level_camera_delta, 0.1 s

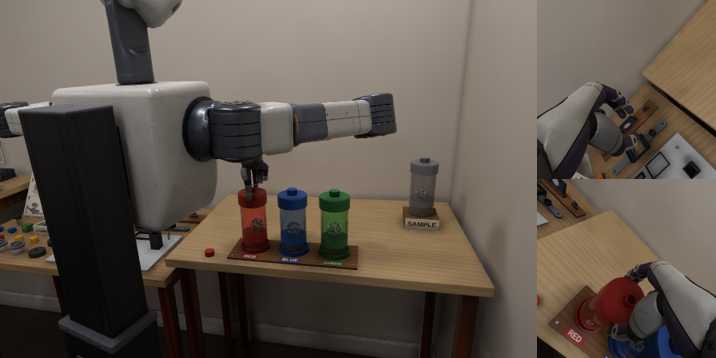R -72 380 1066, 0 100 0, 6 0 100, 80, tips 15 1 124, 24 96 125, 6 97 125, -10 42 56, -22 42 51. L -406 297 1324, 0 100 1, -49 1 -87, 32, tips 15 -24 124, 24 -70 125, 6 -70 125, -10 -40 66, -22 -39 60. Base. Camera 1391, -1 30 95, 100 5 0

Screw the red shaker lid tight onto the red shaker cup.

R499504501500561500485t502536496i499480501m500482499r500500500l501499501 L500501501500500500499t500500500i500500500m500499500r500500500l500500500 B500500500
